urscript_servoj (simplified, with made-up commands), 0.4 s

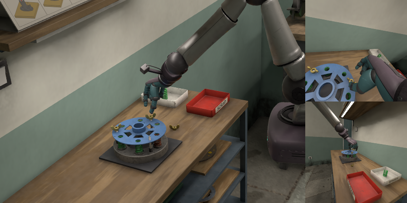R joints 3 24 7 109 114 -27 -61, 586 -27 977, 25 18 -95, 58 -81 0, 29, tips 15 16 124, 15 78 126, 6 43 74, -10 41 65, -22 39 59. Torso joints 675. Camera 80 1542 1815, 27 -85 -44, -96 -26 -8
servoj([0.0489, 0.4190, 0.1161, 1.9088, 1.9841, -0.4635, -1.0669])
rq_move(178)
set_thumb([0.015, 0.016, 0.124])
set_index([0.015, 0.078, 0.126])
set_middle([0.006, 0.043, 0.074])
set_ring([-0.010, 0.041, 0.065])
set_little([-0.022, 0.039, 0.059])
set_torso([0.675])

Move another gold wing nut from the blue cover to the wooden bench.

servoj([-0.0012, 0.5913, 0.2343, 1.6451, 2.0379, -0.5247, -1.2112])
set_ring([-0.010, 0.040, 0.066])
